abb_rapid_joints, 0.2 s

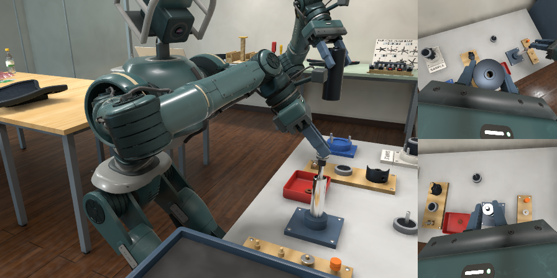R joints 103 43 -84 117 -110 81 62, 503 -112 977, 63 14 -77, 25 -97 2, 23. L joints 95 47 -45 106 -90 99 24, 472 182 1116, 53 -37 -76, -57 -82 0, 49. Torso joints 252. Base. Camera 610 -804 1245, -45 82 -35, 88 47 -1
T_ROB_R: MoveAbsJ [103.3,42.7,-83.6,117.2,-109.7,80.7,61.8], vmax, fine, tool0;
T_ROB_R: g_MoveTo 23.4;
T_ROB_L: MoveAbsJ [94.6,47.0,-44.9,106.0,-90.5,99.0,23.8], vmax, fine, tool0;
T_ROB_L: g_MoveTo 49.1;
Set_torso [251.6];
Set_base [0.0,0.0,0.0];

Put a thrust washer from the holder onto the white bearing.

T_ROB_R: MoveAbsJ [103.2,42.7,-83.6,117.2,-109.7,80.6,61.8], vmax, fine, tool0;
T_ROB_R: g_MoveTo 38.4;
T_ROB_L: MoveAbsJ [95.4,45.1,-45.7,105.7,-91.3,99.1,25.2], vmax, fine, tool0;
T_ROB_L: g_MoveTo 37.9;
Set_base [-0.2,0.0,0.0];
